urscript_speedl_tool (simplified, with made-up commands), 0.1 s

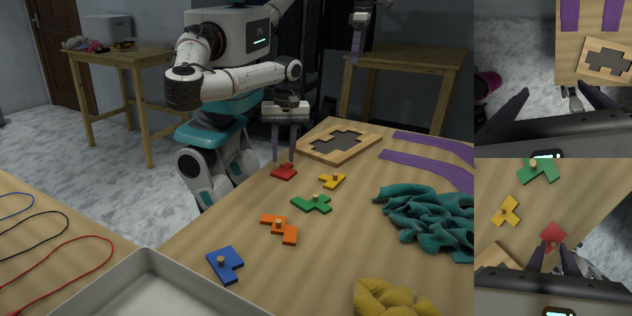R 130 455 909, 0 100 0, -100 0 4, 36. L 459 257 1359, 0 100 0, -43 0 -90, 128. Base. Camera 504, -1 45 89, 100 1 0

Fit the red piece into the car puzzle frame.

right: speedl(in_tool([0.000, 0.000, 0.000, 0.00, 0.00, 0.00]), a=5)
right: rq_move(183)
left: speedl(in_tool([0.000, 0.000, 0.000, 0.00, 0.00, 0.00]), a=5)
left: rq_move(0)
set_base([0.000, 0.000, 0.00])
